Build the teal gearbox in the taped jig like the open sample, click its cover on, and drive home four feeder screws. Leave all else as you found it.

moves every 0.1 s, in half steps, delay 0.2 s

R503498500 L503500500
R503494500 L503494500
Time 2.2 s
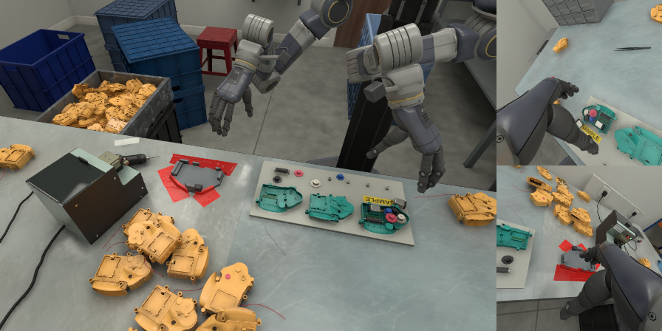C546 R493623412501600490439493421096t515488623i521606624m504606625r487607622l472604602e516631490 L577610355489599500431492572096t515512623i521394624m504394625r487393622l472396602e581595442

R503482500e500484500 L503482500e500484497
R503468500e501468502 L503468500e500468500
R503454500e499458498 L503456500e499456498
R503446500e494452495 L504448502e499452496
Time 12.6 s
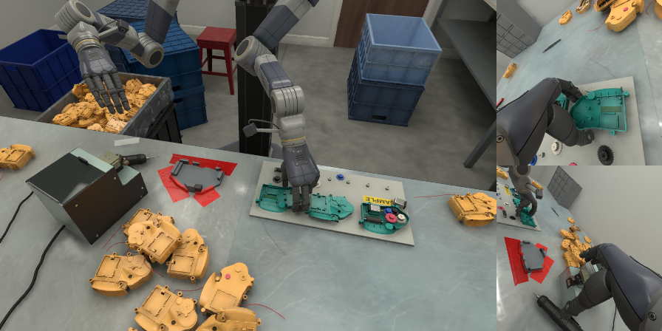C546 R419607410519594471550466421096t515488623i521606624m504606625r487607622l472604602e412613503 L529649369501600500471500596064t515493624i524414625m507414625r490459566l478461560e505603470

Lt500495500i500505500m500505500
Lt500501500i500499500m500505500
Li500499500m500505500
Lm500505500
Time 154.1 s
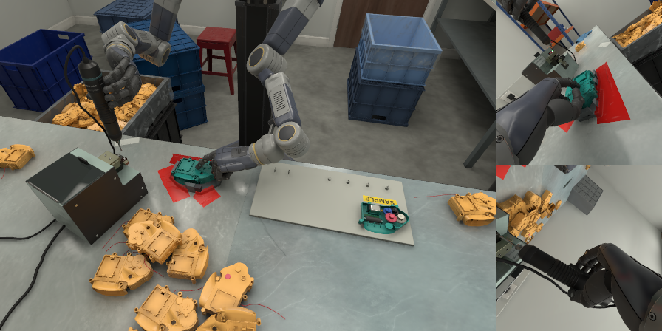C546 R423588386461507408592501461037t514521625i522573625m504573625r487573621l473569609e417616511 L481650386463593501593537497000t532422595i529390622m505460564r490463559l478463554e515602455

R503498500
Li499512503
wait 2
Rr501499500l500503500
Rt498509498i500496499l500504500
Rl500504500
Rl500504500
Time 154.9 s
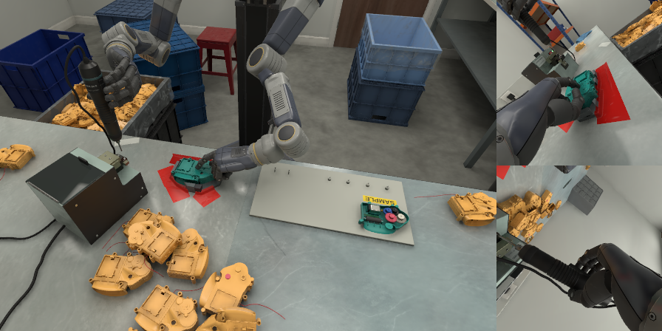C546 R423588386461507408592501461037t514521625i522573625m504573625r488573621l473570609e417616511 L481650386463593501593537497000t532422595i529391621m505460564r490463559l478463554e515602455

Ri500496500l500504500 Li500511504
hold
hold
hold
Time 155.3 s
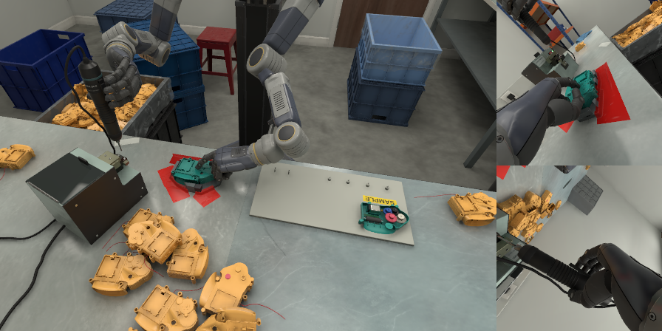C546 R423588386461507408592501461038t514521624i522574626m504573625r488573621l473575609e417616511 L481650386463593501593537497000t532422595i529390621m505460564r490463559l478463554e514602455

hold
hold
R503508500 Li499512503
R504518499
R503520500
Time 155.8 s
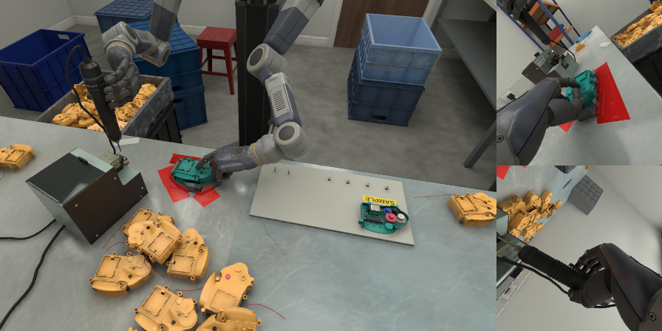C546 R423588386461507408592501461038t514521624i522574626m504573625r488573621l473576609e417616511 L481650386463593501593537497000t532422595i529390621m505460564r490463559l478463554e515602455

R501514502
R501506502
hold
hold
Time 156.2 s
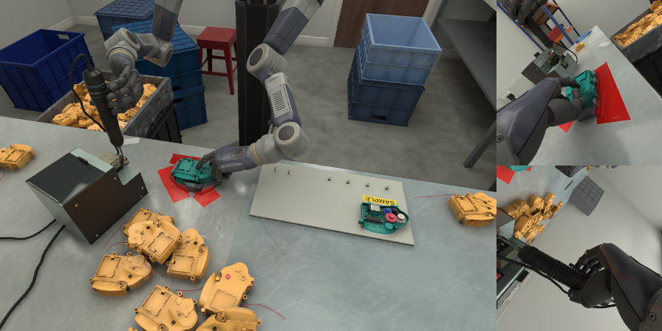C546 R423592386461507408592501461038t514521624i522574626m504573625r488573621l473576609e418617512 L481650386463593501593537497000t532422595i529390621m505460564r490463559l478463554e514602455

hold
R502502499 Li499511504
R502504499
R503504500
R501504502
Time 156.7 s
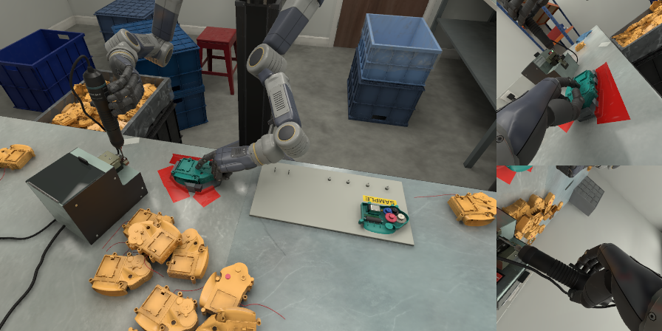C546 R423593386461507408592501461038t514521624i522574626m504573625r488573621l473576609e419617512 L481650386463593501593537497000t532422595i529390621m505460564r490463559l478463554e514602455

hold
hold
R501498502
R501492502
R501484502 Li499512503
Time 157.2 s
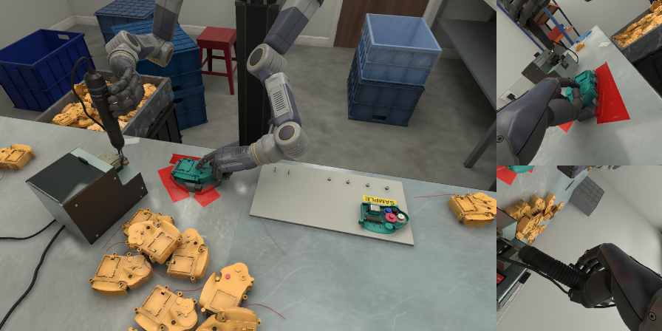C546 R423593386461507408592501461038t514521624i522574626m504573625r488573621l473576609e419617513 L481650386463593501593537497000t532422595i529390621m505460564r490463559l478463554e515602455

R501480502
R501478502
R501476502
R506474501
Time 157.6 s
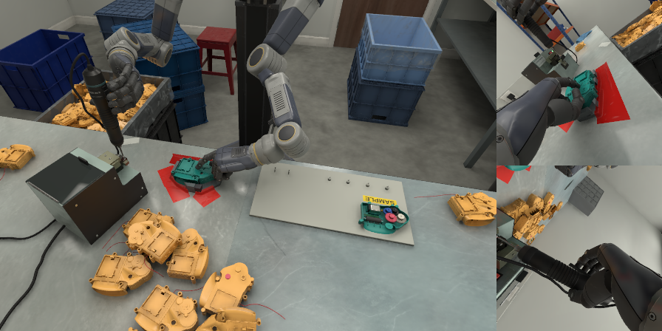C546 R423591386462507408592501461038t514521624i522574626m504573625r488573621l473576609e418617512 L481650386463593501593537497000t532422595i529390621m505460564r490463559l478463554e515602455

R512474504 Li499512504
R528484512
R548500520
R564514526
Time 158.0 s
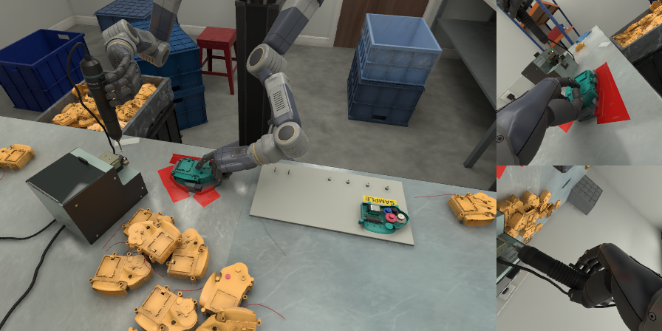C546 R424586386461507408592501461038t514521624i522574626m504573625r488573621l473576609e416616510 L481650386463593501593537497000t532422595i529390621m505460564r490463559l478463554e514602455

R572520530
R576524532500500497500
R579528533
R575528530
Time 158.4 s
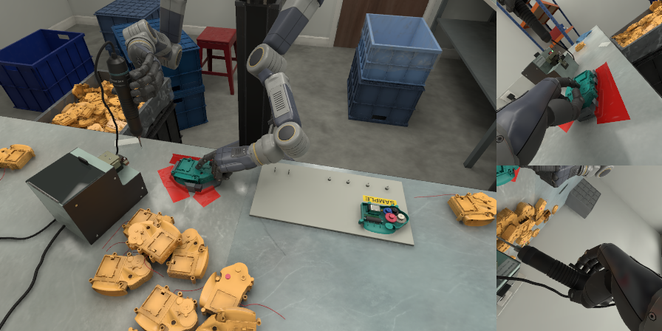C546 R437588392461507408592501461038t514521624i522574626m504573625r488573621l473576609e429621513 L481650386463593501593537497000t532422595i529390621m505460564r490463559l478463554e515602455

R571526528
R559530525
R548534520
R529538514
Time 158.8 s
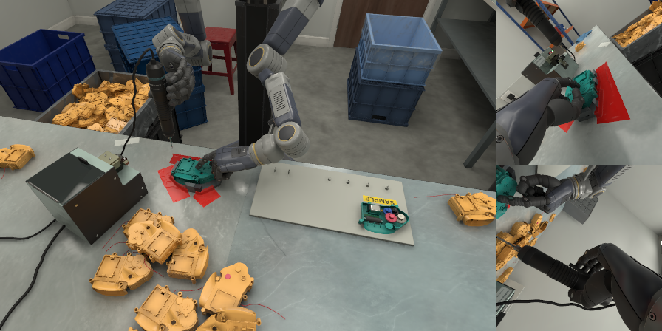C546 R453594398461507408592500461038t514521624i522574626m504573625r488573621l473576609e459623521 L481650386463593501593537497000t532422595i529390621m505460564r490463559l478463554e515602455

R513536508502500499500
R505528504
R501518502e506496505
hold
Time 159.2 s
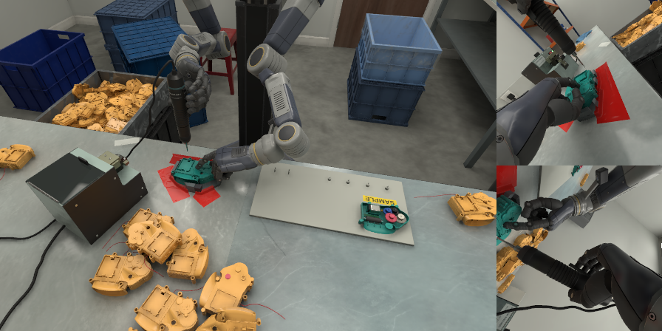C546 R461602401462508408592500461038t514521624i522574626m504573625r488573621l473576609e471619529 L481650386463593501593537497000t532422595i529390621m505460564r490463559l478463554e515602455

hold
hold
R498502501 Li499513504
R498504501
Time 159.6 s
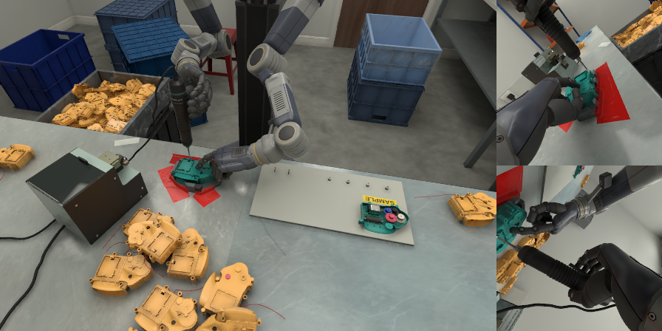C546 R461605401461508408592500461038t514521624i522574626m504573625r488573621l473576609e472619529 L481650386463593501593537497000t532422595i529390621m505460564r490463559l478463554e515602455

R500506503
R501508502
R501508502
R498508501
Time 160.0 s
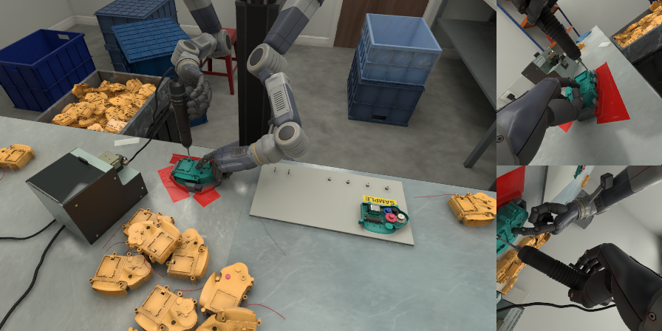C546 R461606401462508408592500461038t514521624i522574626m504573625r488573621l473576609e472619530 L481650386463593501593537497000t532422595i529390621m505460564r490463559l478463554e515602455

R500508500
R501506502
R500504503 Li500513504
hold
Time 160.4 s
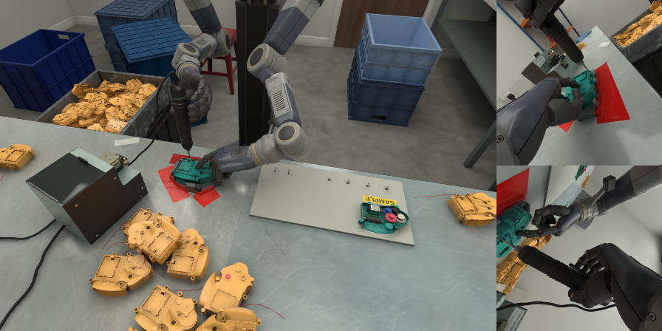C546 R461608401462508408592500461038t514521624i522574626m504573625r488573621l473576609e471619530 L481650386463593501593537497000t532422595i529390621m505460564r490463559l478463554e515602455

hold
R500504500t502505499i499496499m501499499r499500500l500496500
R500508500t503516497i499491498m501496499r499498500l500493500
R501510502t504526493i499486497m501493498r500497499 Li499514504
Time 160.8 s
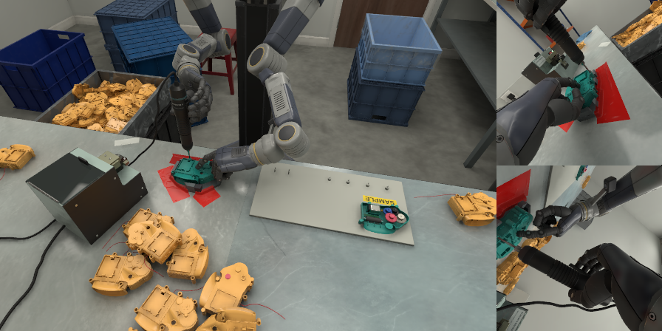C546 R461609401462508408592500461038t513521624i522574626m503573625r488573622l473576609e471619531 L481650386463593501593537497000t532422595i529390621m505460564r490463559l478463554e515602455

R501512502t504530491i500484496m500492498r500496499
R500512500i500486497m500492498r501495499
R500512500t506527492m500492498l500498500
hold
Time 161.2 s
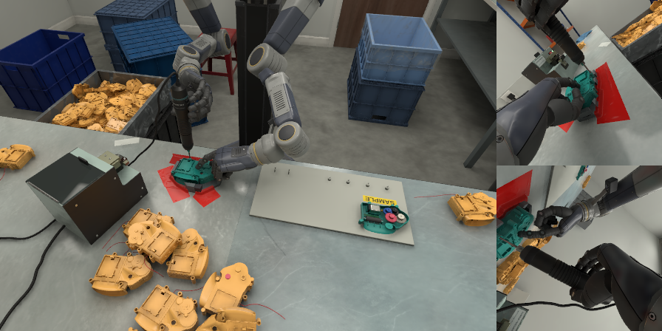C546 R461609401461507408592500461033t512524624i521570625m504572625r487574621l472570609e471618531 L481650386463593501593537497000t532422595i529390621m505460564r490463559l478463554e515602455

hold
hold
hold
Li499513503
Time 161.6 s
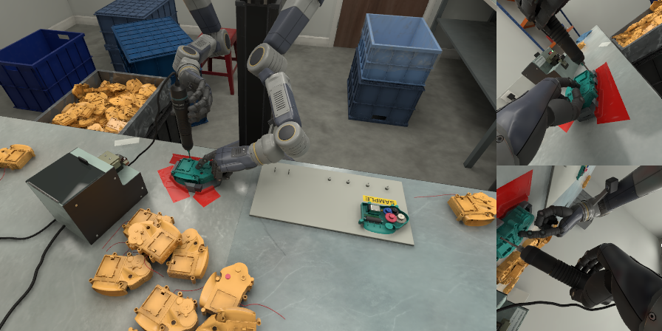C546 R461609401461507408592500461033t512524624i521570625m504572625r488573622l472569609e471619531 L481650386463593501593537497000t532422595i529390621m505460564r490463559l478463554e515602455

hold
hold
Li499513504
Li499514504
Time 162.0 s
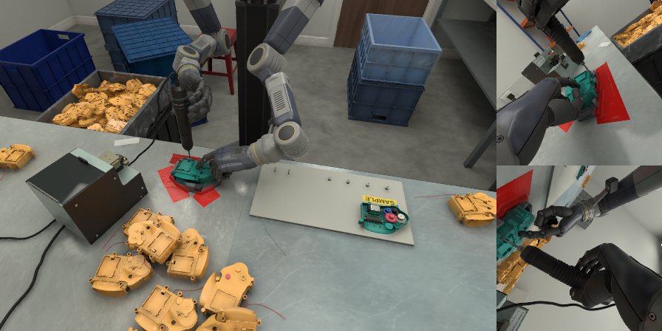C546 R460609401461507408592500461033t512524624i521570625m504572625r488573622l472569609e471619531 L481650386463593501593537497000t532422595i529390621m505460564r490463559l478463554e515602455

hold
Li499514504
hold
Rt508527492r500495499
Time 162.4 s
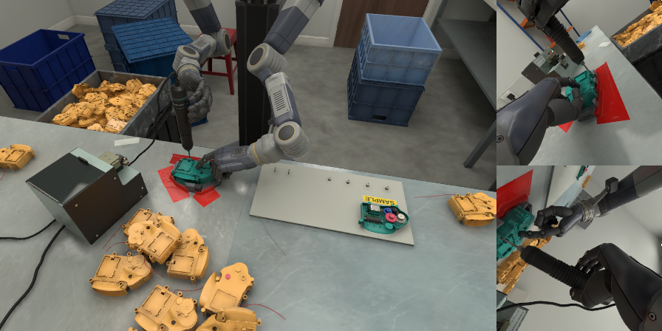C546 R461609401461507408592500461033t512524624i521570625m504572625r488573622l472569609e471619531 L481650386463593501593537497000t532422595i529390621m505460564r490463559l478463554e515602455

hold
hold
hold
hold
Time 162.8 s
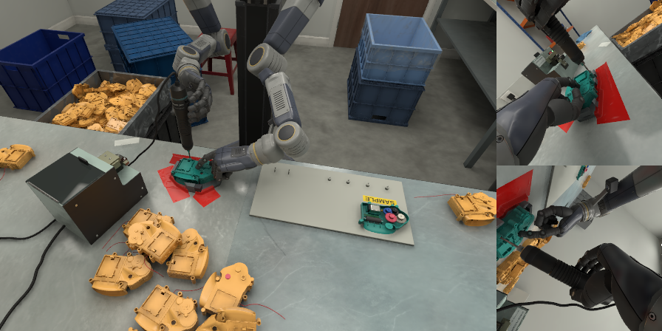C546 R460609401461507408592500461033t512524624i521570625m504572625r487573622l472569609e471619531 L481650386463593501593537497000t532422595i529390621m505460564r490463559l478463554e515602455

hold
hold
Li500514505
hold
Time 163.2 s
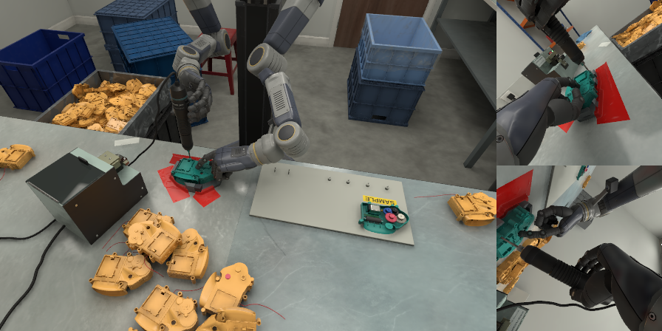C546 R460609401461507408592500461033t512524624i521570625m504572625r487573622l472569609e471619531 L481650386463593501593537497000t532422595i529390621m505460564r490463559l478463554e515602455

hold
Li500513504
Li499512504
hold
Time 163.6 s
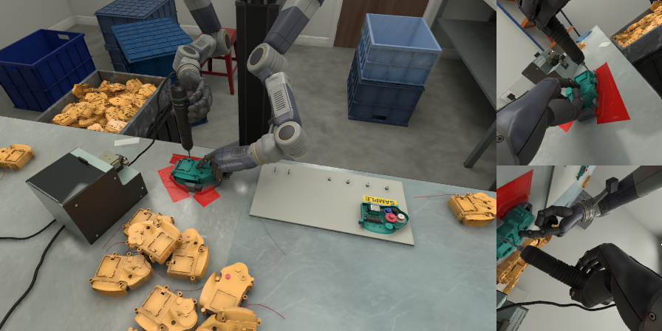C546 R461609401461507408592500461033t512524624i521570625m504572625r487573622l472569609e471619531 L481650386463593501593537497000t532422595i529390622m505460564r490463559l478463554e515602455

Li499512503
hold
hold
Li499513503
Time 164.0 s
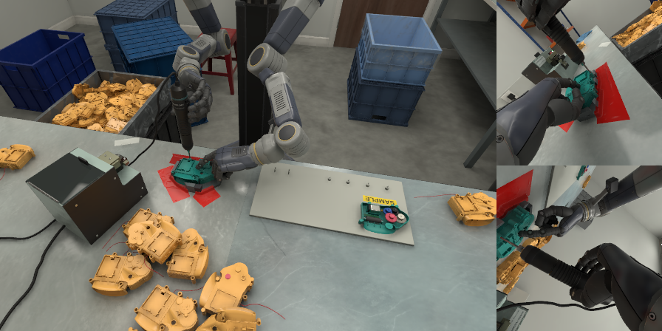C546 R461609401461507408592500461033t512524624i521570625m504572625r487573622l472569609e471619531 L481650386463593501593537497000t532422595i529390622m505460564r490463559l478463554e515602455

hold
hold
hold
hold
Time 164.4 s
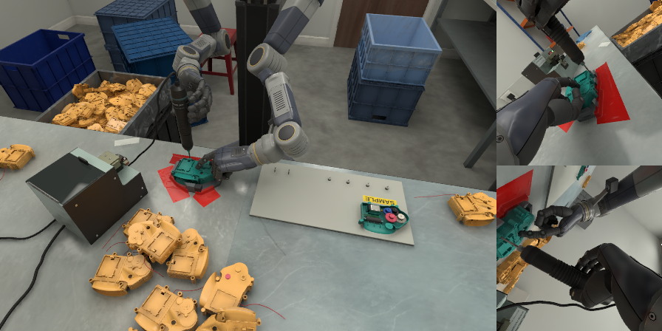C546 R460609401461507408592500461033t512524624i521570625m504572625r487573622l472569609e471619531 L481650386463593501593537497000t532422595i529390621m505460564r490463559l478463554e515602455

hold
Li500513504
Rt509527492m500492498
hold
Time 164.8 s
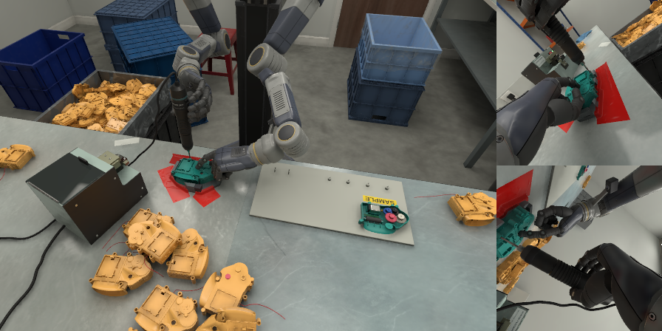C546 R460609401461507408592500461033t512524624i521570625m504572625r487573622l472569609e471619531 L481650386463593501593537497000t532422595i529390621m505460564r490463559l478463554e515602455

R503512500
hold
Li499513504
hold
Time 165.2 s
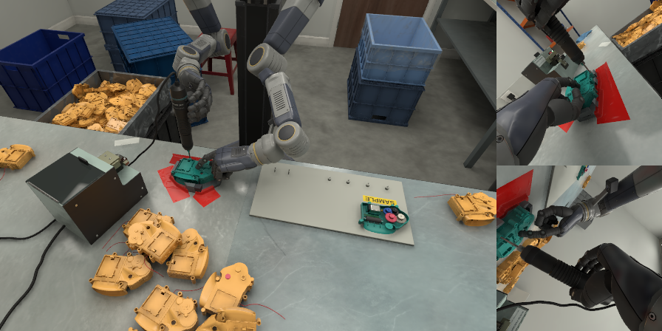C546 R461609401461507408592500461033t512523624i521570625m503572625r487573622l472569609e471619531 L481650386463593501593537497000t532422595i529390621m505460564r490463559l478463554e515602455

hold
hold
R502506499t508523494i500490498m500494499
R502502499t508519496i500492499m500495499
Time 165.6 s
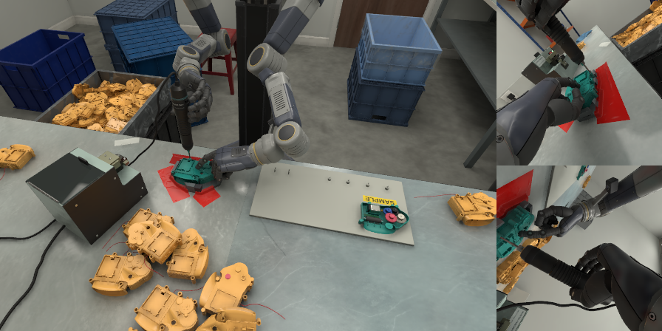C546 R461609401461507408592500461033t512523624i521570625m503572625r487573622l472569609e471619531 L481650386463593501593537497000t532422595i529390621m505460564r490463559l478463554e515602455

R503502500t508516497i500494499m500496499r501496499
R503502500t507514497i500494499
R503498500t506513497i500495499m500497499r500497499
R503496500t506513497i500495499
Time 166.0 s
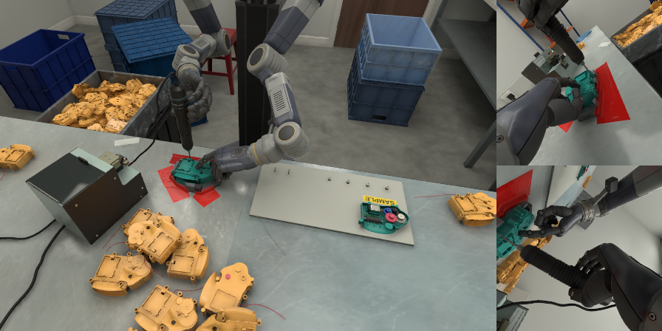C546 R460609401461508408592500461034t514522625i521571626m503572625r488572621l472568609e471619531 L481650386463593501593537497000t532422595i529390621m505460564r490463559l478463554e515602455

R503492500t505512498i500496499r500498500
R501492502t504512498m500498499r500499500
R501494502t502512498
Rt500512498
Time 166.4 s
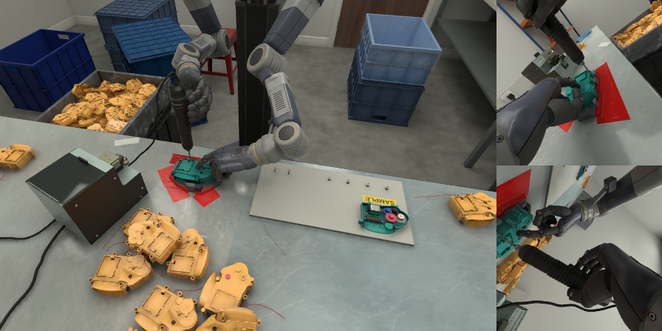C546 R461608401461508408592500461037t517521625i522572626m503572625r488572621l472568609e471619530 L481650386463593501593537497000t532422595i529390621m505460564r490463559l478463554e515602455

Rt499512498i500494499
hold
Rt498511498l500504500
Rt499509498i500496499
Rl500504500
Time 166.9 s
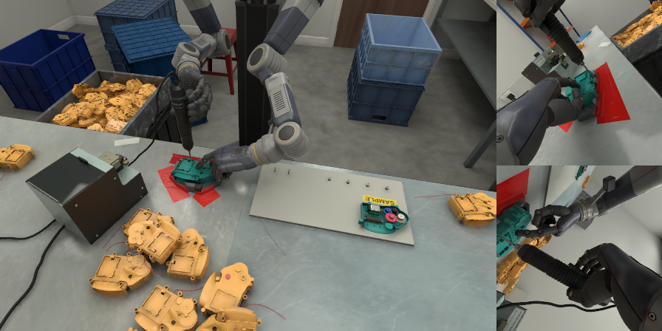C546 R461608401462508408592500461037t517521625i522573626m503573625r488572621l472568609e471619530 L481650386463593501593537497000t532422595i529390621m505460564r490463559l478463554e515602455

Rl500504500
Rl500504500
hold
Ri499496500
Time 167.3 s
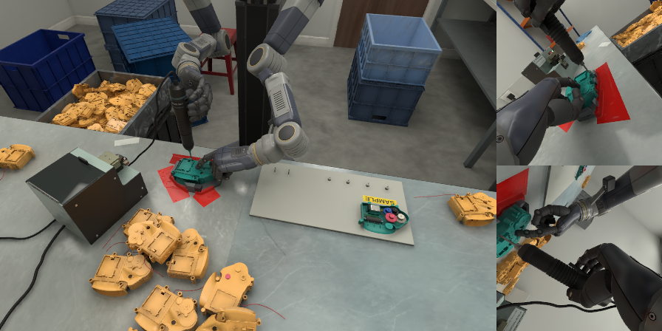C546 R461608401462508408592500461038t517521625i522574626m503573625r488572621l472573609e471619530 L481650386463593501593537497000t532422595i529390621m505460564r490463559l478463554e515602455

Li499512504
hold
hold
R501496502
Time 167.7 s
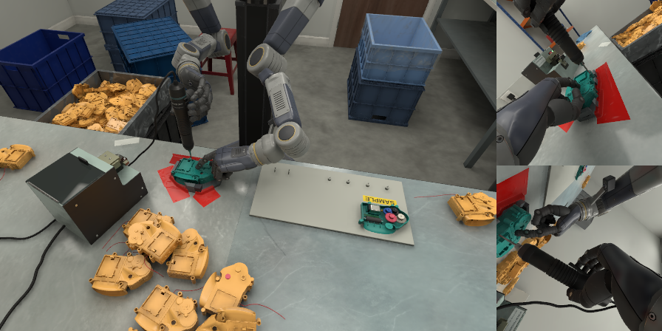C546 R461608401462508408592500461038t517521624i521574626m503573625r488572621l472576609e471619530 L481650386463593501593537497000t532422595i529390621m505460564r490463559l478463554e515602455

R498494501 Li499513504
R495496503
R492498503
hold
R498500501
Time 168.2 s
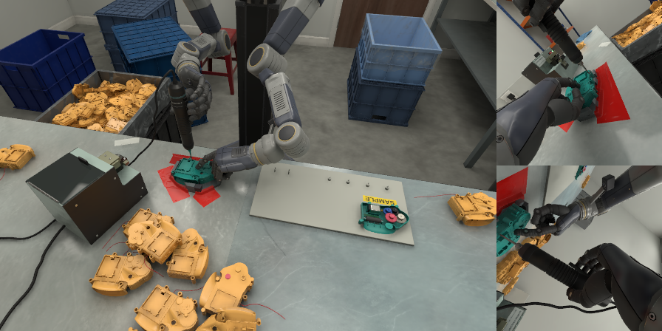C546 R460607401462508408592500461038t517521624i521574626m503573625r488572621l472576609e471619530 L481650386463593501593537497000t532422595i529390621m505460564r490463559l478463554e515602455

hold
R500502503
R500504503e504500499
R500504500e504500499
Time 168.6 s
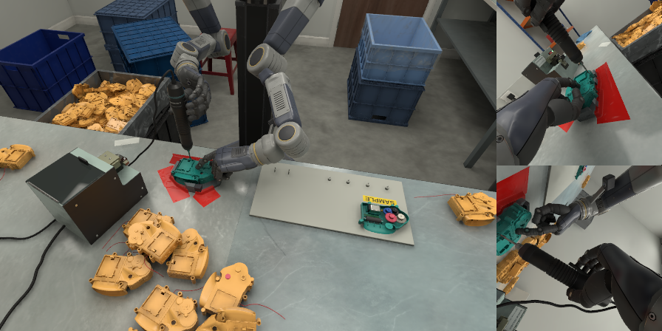C546 R460607401462508408592500461038t517521624i521574626m503573625r488572621l472576609e471619530 L481650386463593501593537497000t532422595i529390621m505460564r490463559l478463554e515602455

R500502500
hold
hold
hold
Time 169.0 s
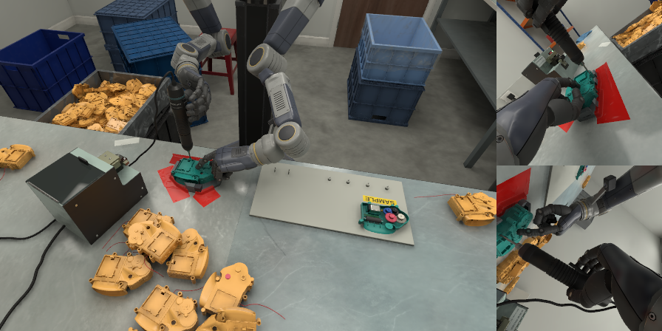C546 R460608401461508408592500461038t517521624i521574626m503573625r488572621l472576609e472619530 L481650386463593501593537497000t532422595i529390622m505460564r490463559l478463554e515602455

Li499513503
hold
R498502501
hold
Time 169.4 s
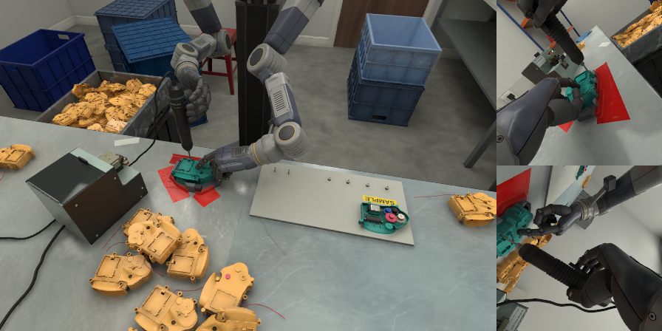C546 R460608401462508408592500461038t517521624i521574626m503573625r488572621l472576609e472619530 L481650386463593501593537497000t532422595i529390621m505460564r490463559l478463554e515602455

hold
hold
R500496500
R500494500
R503494500502498503500 Li499513504
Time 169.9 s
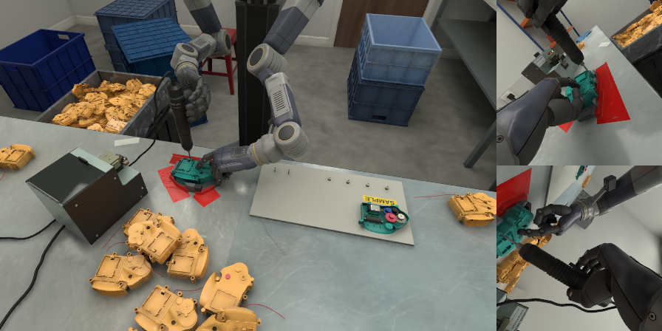C546 R460608401462508408592500461038t517521624i521574626m503573625r488572621l472576609e471619530 L481650386463593501593537497000t532422595i529390621m505460564r490463559l478463554e515602455

R506494498505498507500
R504496499
hold
hold
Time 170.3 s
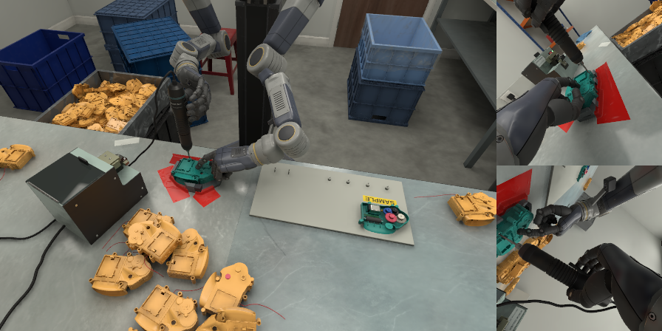C546 R460607401462509408593503462038t517521624i521574626m503573625r488572621l472576609e471619529 L481650386463593501593537497000t532422595i529390621m505460564r490463559l478463554e515602455

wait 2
R501498502
R502498503
hold
R500500503 Li499513505
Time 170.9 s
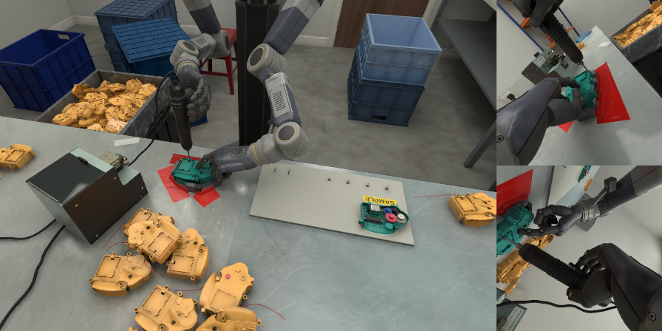C546 R460607401462509408593503462038t517521624i521574626m503573625r488572621l472576609e471619529 L481650386463593501593537497000t532422595i529390621m505460564r490463559l478463554e515602455

R500502503
R501504502
hold
Li498514504
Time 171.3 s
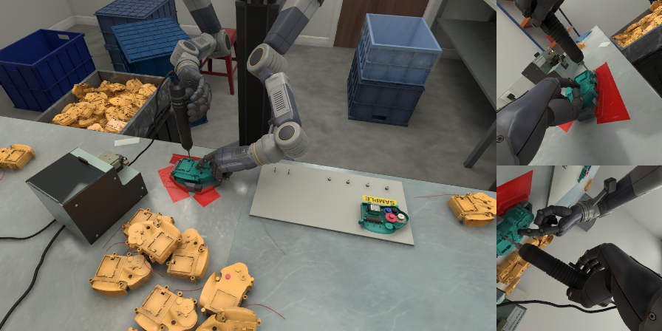C546 R461608401462509408593503462038t517521624i521574626m503573625r488572621l472576609e471619530 L481650386463593501593537497000t532422595i529390622m505460564r490463559l478463554e515602455

Li498515504
hold
R498502501t498504500i500495499m501499500r499500500l500496500 Li499514503
R498506501t499515497i499489498m501496499r500499500l500493500 Li499513503
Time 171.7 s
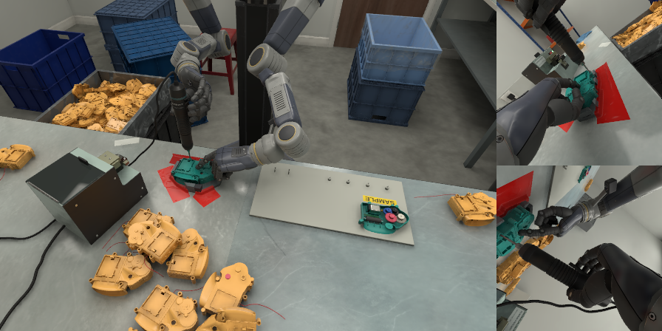C546 R461608401462509408592503462038t517521624i521574626m503573625r488572621l472576609e471619530 L481650386463593501593537497000t532422595i528390622m505460564r490463559l478463554e515602455

R497512502t500526493i499484496m501493498r500497500 Li499511503
R497514502t502529491i499483496m501492498 Li499512503
R498512501t503527491m501492498r500495499l500497500
R498510501
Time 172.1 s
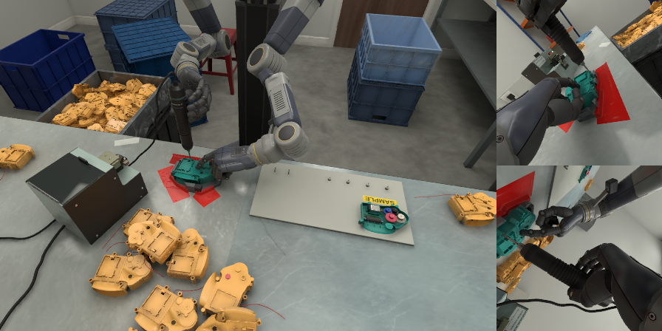C546 R460609402462509408592503462034t516523624i520571626m503572625r487572622l472570609e471619530 L481650386463593501593537497000t532422595i528391622m505460564r490463559l478463554e515602455

Rm500492498r501495499
Rr501495499 Li500512504
hold
hold
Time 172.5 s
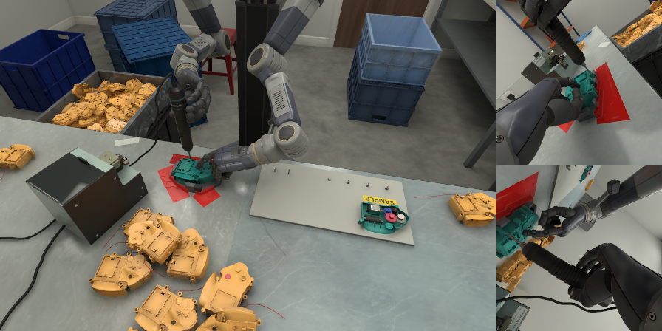C546 R459610402462508408592503462032t516524624i520571625m503571625r487571622l472569609e471619530 L481650386463593501593537497000t532422595i528390621m505460564r490463559l478463554e515602455

R504500499t503522494i501488497m501494498r500496499l501499500
R509494499t503518496i501490498m501495499
R507494500500500500500t503516497i501491499m500496499r500497499
R503494500t502514497i500493499
R501488502t501513497i500494499m500497499r500498500
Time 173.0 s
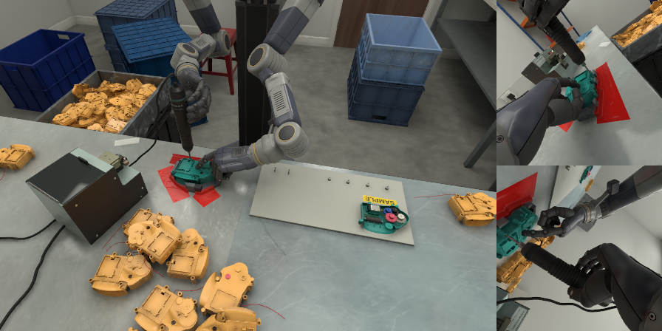C546 R460609401462509408592504462033t517523624i521571625m504571625r487571622l472568609e471619530 L481650386463593501593537497000t532422595i529390621m505460564r490463559l478463554e515602455

R500478503
R501470502t500512498i500494499l499500500e505500489
R500466500t499511498m500498500l500499500 Li499513504
R494464499
